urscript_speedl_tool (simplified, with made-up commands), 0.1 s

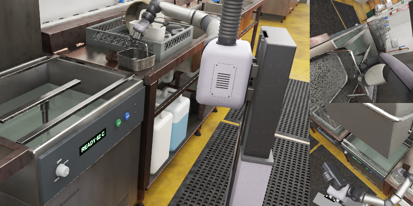R -53 492 1654, -27 96 5, -45 -8 -89, 0, tips 14 34 103, 18 42 104, 3 41 104, -10 42 102. Camera 828, 3 44 90, 100 -7 0

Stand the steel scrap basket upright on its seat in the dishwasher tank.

speedl(in_tool([0.000, 0.000, 0.000, 0.00, 0.00, 0.00]), a=5)
rq_move(254)
set_thumb([0.000, 0.000, 0.000])
set_index([0.000, 0.000, 0.000])
set_middle([0.000, 0.000, 0.000])
set_ring([0.000, 0.000, 0.000])
